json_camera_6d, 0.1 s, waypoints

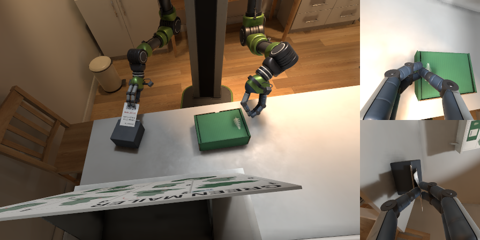R -232 -76 921, -16 94 -30, -17 -32 -93, 0, tips 0 -6 144, 12 6 147, -12 7 146. L 290 -29 770, -5 91 41, -100 -4 -4, 0, tips 0 5 144, 12 -3 146, -12 -3 146. Base. Camera 806, -12 -54 -83
{"right": {"position": [-0.232, -0.076, 0.921], "rotation": [0.972, 0.102, -0.213, -0.170, -0.322, -0.931], "gripper": 0.000, "thumb": [0.000, -0.006, 0.144], "index": [0.012, 0.006, 0.147], "middle": [-0.012, 0.007, 0.146]}, "left": {"position": [0.290, -0.029, 0.770], "rotation": [0.021, 0.416, -0.909, -0.998, -0.039, -0.041], "gripper": 0.000, "thumb": [0.000, 0.005, 0.144], "index": [0.012, -0.003, 0.146], "middle": [-0.012, -0.003, 0.146]}, "base": [0.000, 0.000, 0.000]}

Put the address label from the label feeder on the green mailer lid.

{"right": {"position": [-0.218, -0.130, 0.893], "rotation": [0.972, 0.102, -0.213, -0.170, -0.323, -0.931], "gripper": 0.000, "thumb": [0.000, 0.003, 0.140], "index": [0.012, -0.004, 0.142], "middle": [-0.012, 0.001, 0.144]}, "left": {"position": [0.289, -0.028, 0.770], "rotation": [0.020, 0.408, -0.913, -0.999, -0.034, -0.038], "gripper": 0.000, "thumb": [0.000, 0.004, 0.144], "index": [0.012, -0.003, 0.146], "middle": [-0.012, -0.001, 0.146]}, "base": [0.000, 0.000, 0.001]}
